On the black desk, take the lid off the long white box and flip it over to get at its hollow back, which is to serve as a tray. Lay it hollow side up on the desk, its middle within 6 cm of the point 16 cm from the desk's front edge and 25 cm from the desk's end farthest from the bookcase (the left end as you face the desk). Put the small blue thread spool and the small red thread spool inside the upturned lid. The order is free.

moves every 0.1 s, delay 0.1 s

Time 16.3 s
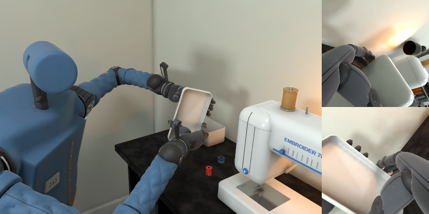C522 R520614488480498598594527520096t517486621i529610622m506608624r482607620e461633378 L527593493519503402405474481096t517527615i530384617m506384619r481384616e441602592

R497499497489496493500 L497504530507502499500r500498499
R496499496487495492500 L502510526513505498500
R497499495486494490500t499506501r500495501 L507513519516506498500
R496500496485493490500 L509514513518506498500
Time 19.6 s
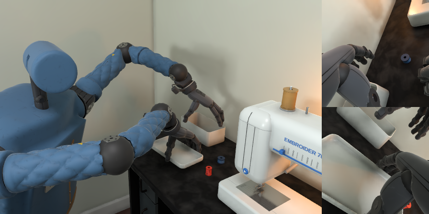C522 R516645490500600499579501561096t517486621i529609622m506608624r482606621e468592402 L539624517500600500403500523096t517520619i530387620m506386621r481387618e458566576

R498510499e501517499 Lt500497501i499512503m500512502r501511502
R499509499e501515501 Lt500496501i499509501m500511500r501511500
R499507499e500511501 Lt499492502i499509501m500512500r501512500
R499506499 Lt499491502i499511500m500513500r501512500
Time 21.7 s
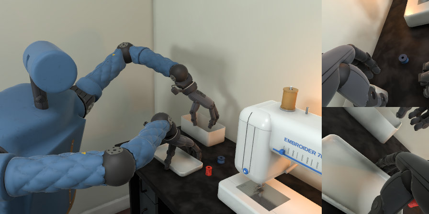C522 R516652490500600500580500561096t517480618i530613619m506612622r482611619e469599402 L539625514500600500405500531042t517483624i526424625m506424624r485424621e459566575

R499486500t500496498m500507495r499507495 L499505480500517499500
R498476499m500501499 L499505479499518499500
R495468494t500499499m500499501 L499505479500518500500
R491464486m500499501 L499505479500517500500
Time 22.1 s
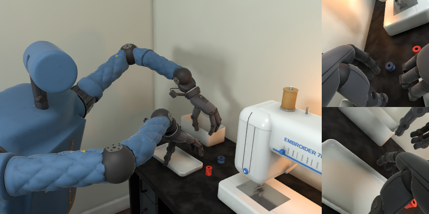C522 R516645490500600499580500561096t517475616i530618616m506620616r481619613e469594400 L539628505500600500416500555042t517483624i526424625m506424624r485424621e464568572

R484465475 L499505479500517500500
R477469465 L499506479500518500500
R475471461 L500506479499518500500
R475472461 L500505479499518500500
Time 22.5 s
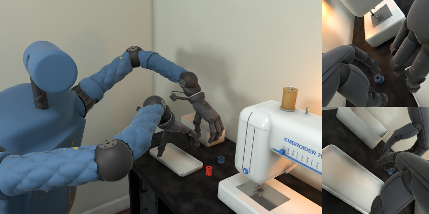C522 R508631478500600500580500561096t517474616i530619616m506620617r481619613e467585385 L539631496500600500434500575042t517483624i526424625m506424624r485424621e470571568

R476475464 L499505479500518500500
R479477468 L499506479500518499500
R486485479 L499506479500517499500
R494494492 L499506480500517500500
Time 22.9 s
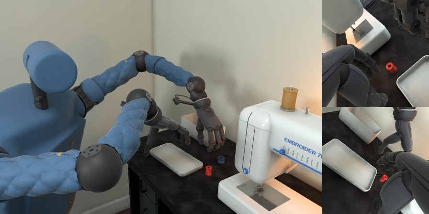C522 R498621464501600500580499560096t517474616i530619616m506620617r481619613e464580371 L539635487500600500457500590042t517483624i526424625m506424624r485424621e477574562

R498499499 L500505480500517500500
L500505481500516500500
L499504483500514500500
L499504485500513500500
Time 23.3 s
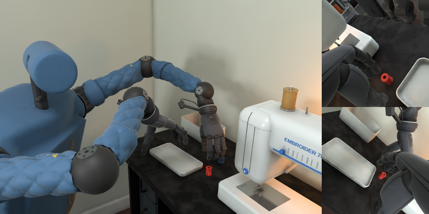C522 R498620463500600499580500561096t517474616i530619616m506620617r481619613e464580371 L540638479500600500481500598042t517483624i526424625m506424624r485424621e484578555

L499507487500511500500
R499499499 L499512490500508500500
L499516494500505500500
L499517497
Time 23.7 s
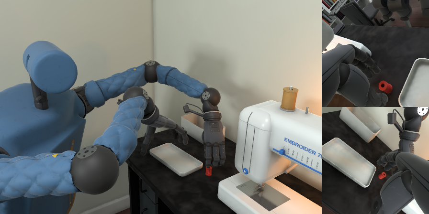C522 R498620463500600499580501561096t517474616i530619616m506620617r481619613e464580371 L540642474500600500496500600042t517483624i526424625m506424624r485424621e488582550

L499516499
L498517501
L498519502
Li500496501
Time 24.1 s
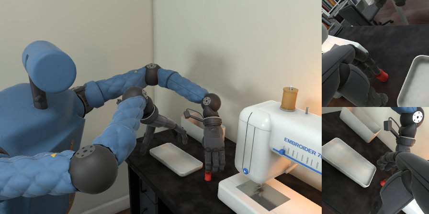C522 R497620463500600499580500561096t517474616i530619616m506620617r481619613e464580371 L540645472500600497497503600040t517483624i526427623m506424624r485424621e488584550

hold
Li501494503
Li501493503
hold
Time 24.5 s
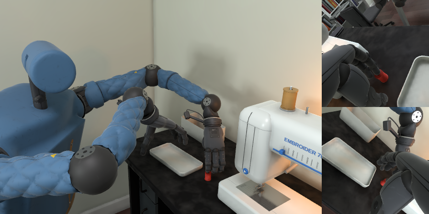C522 R498620463500600499580500561096t517474616i530619616m506620617r481619613e464580371 L540645472500600496497504600040t517483624i526428624m506424624r485424621e488585550

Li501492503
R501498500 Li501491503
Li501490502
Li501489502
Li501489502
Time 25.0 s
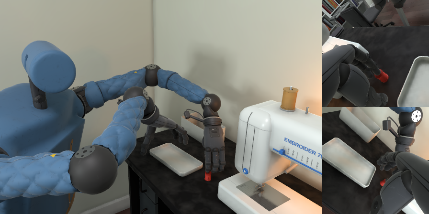C522 R498620463500600499580500561096t517474616i530619616m506620617r481619613e464580372 L540645473500600496497504600040t517483624i526427625m506424624r485424621e488585550

Li501488502
L498516503
L498509504506500499500i501487501
L498505505507500499500i501487501
L497511506507500500500
L497518506506500499500
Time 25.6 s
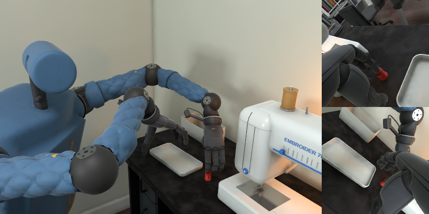C522 R498620463500600499580501561096t517474616i530619616m506620617r481619613e464580372 L540645474500600499497501600043t517483624i526421625m506424624r485424621e488584551

L497524505
L497531504i500495501
L497536504506500501500i500497501
L497539505
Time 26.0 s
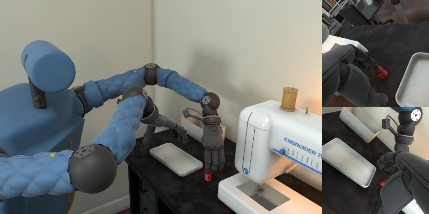C522 R497620463500600499580500561096t517474616i530619616m506620617r481619613e464580372 L540645474501600497497503600044t517483624i526421625m506424624r485424621e488585551

L501500500501500500500t500501500m500499500r500499500
Li500495502
Li500499500
R495495500 L496500500i500504499
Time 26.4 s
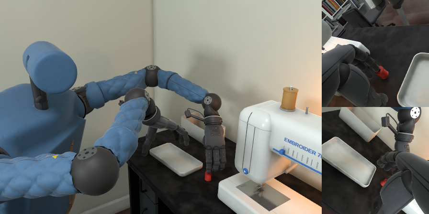C522 R499621463499600499580501560096t517474616i530619616m506620617r481619613e464580371 L541645474500600495497505600046t517483624i527417626m506423624r485423621e487585552

Li500505499
Li500505499
Li500505500
L498500501501500500500i500504500
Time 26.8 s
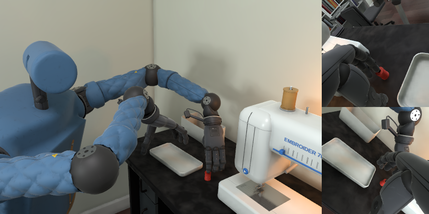C522 R498620463500600499580500561096t517474616i530619616m506620617r481619613e464580372 L540645474501600496497504600045t517483624i526421625m506423624r485423621e487584552

Li500504500
hold
Li500502500
hold
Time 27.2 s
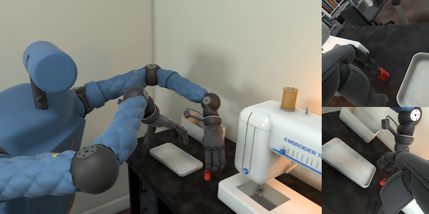C522 R498620463500600499580500561096t517474616i530619616m506620617r481619613e464580372 L540645474501600497497503600043t517483624i526424625m506423624r485423621e487584552

L499498500502500500500t500499500i500501500m500501500r500501500
L499492500504500500500
L498487496505500501500
L493489486i500499500
